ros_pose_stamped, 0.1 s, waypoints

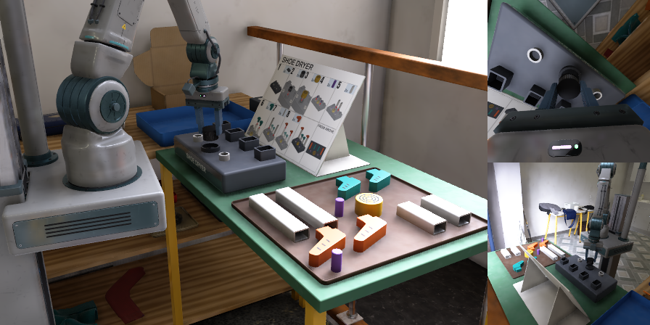R 367 272 125, 6 6 -100, -77 63 -1, 43. Base. Camera 37 -1063 560, 28 89 -36, 95 -31 -2
pose: {position: {x: 0.3671, y: 0.2724, z: 0.1251}, orientation: {x: -0.428, y: 0.903, z: 0.016, w: 0.042}}
gripper: {position: 0.0426}
base: {forward: 0.0000, left: 0.0000, turn_left: 0.000}

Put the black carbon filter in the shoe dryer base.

pose: {position: {x: 0.3605, y: 0.2807, z: 0.1168}, orientation: {x: -0.428, y: 0.903, z: 0.015, w: 0.043}}
gripper: {position: 0.0359}
